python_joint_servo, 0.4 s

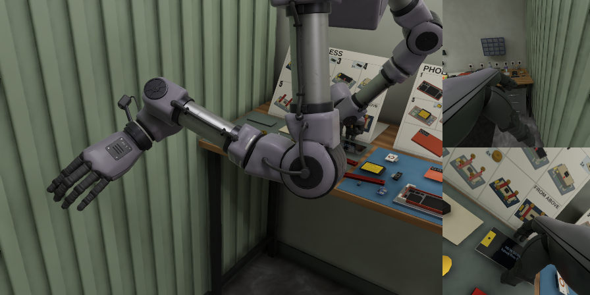R joints -46 19 84 -22 -58 134, 9 -506 885, -1 0 -100, -31 -95 0, 77, tips 15 1 125, 25 93 126, 5 93 125, -11 40 66, -27 38 59. L joints -17 15 126 140 76 -78, 413 364 1132, 59 17 -78, -6 -96 -26, 96, tips 15 12 123, 26 -105 124, 5 -106 125, -16 -106 122, -40 -102 103. Torso joints 740. Base. Camera -144 999 1630, 33 -82 -47, -93 -37 -1
right.servo_j([-0.796, 0.329, 1.460, -0.382, -1.016, 2.346])
right.gripper.move(0.077)
right.move_thumb(0.015, 0.001, 0.125)
right.move_index(0.025, 0.093, 0.126)
right.move_middle(0.005, 0.093, 0.125)
right.move_ring(-0.011, 0.040, 0.066)
right.move_little(-0.027, 0.038, 0.059)
left.servo_j([-0.304, 0.257, 2.191, 2.449, 1.333, -1.369])
left.gripper.move(0.096)
left.move_thumb(0.015, 0.012, 0.123)
left.move_index(0.026, -0.105, 0.124)
left.move_middle(0.005, -0.106, 0.125)
left.move_ring(-0.016, -0.106, 0.122)
left.move_little(-0.040, -0.102, 0.103)
torso.move(0.740)
base.move(0.000, 0.000, 0.000)

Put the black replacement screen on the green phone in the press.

right.servo_j([-0.772, 0.318, 1.414, -0.399, -0.994, 2.351])
right.move_thumb(0.015, 0.001, 0.124)
right.move_middle(0.005, 0.092, 0.125)
right.move_ring(-0.012, 0.040, 0.066)
right.move_little(-0.027, 0.038, 0.060)
